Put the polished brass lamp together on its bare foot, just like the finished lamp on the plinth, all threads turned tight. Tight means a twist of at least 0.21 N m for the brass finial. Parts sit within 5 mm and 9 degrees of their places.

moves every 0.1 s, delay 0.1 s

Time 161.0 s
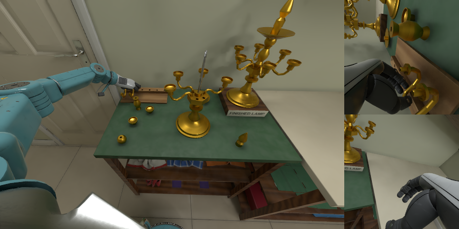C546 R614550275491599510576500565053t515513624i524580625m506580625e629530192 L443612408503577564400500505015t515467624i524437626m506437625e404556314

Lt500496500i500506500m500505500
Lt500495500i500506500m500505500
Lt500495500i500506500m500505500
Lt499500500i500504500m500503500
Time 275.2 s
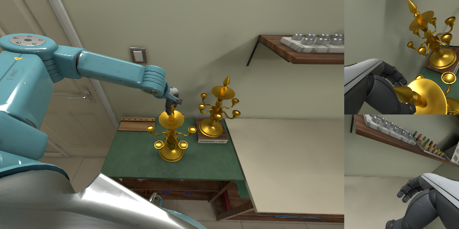C546 R623551293492599510576500565053t515513624i524580625m506580625e632541214 L500601354500600499473499404041t515482624i524426626m507425626e420534326

L500500500501443500500
L500500499500443501500e551504509
L500501499499444501500e550501505
Re500497499 L500501499499444501500i500502500m500501500e549489500
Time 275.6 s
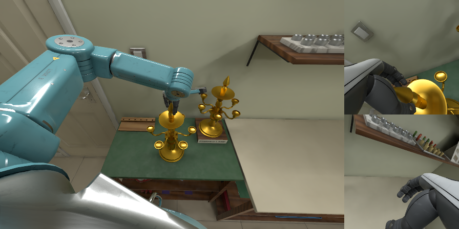C546 R623551293492599510576500565053t515513624i524580625m506580625e632542214 L500601354501600500551500414041t515482624i524426626m507425626e439536332

Re500502501 L500500499500451501500t500495500i500506500m500506500e543481497
L500499500500461501500i500506500e533482495
L501498500500476500500t500495500i500506500m500506500e520487496
L500500500500490500500t500496500i500507500m500506500
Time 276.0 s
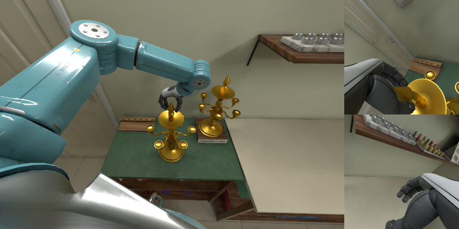C546 R623550293492599510576500565053t515513624i524580625m506580625e632541214 L500600354500600500592500461032t515478624i524431626m507430626e456530331

Lt500496500i500502499m500501499e503496499
Lt500496500
Lt501492498i499506498m499505498
L500500500500502500500t502480494i498513497m499512496
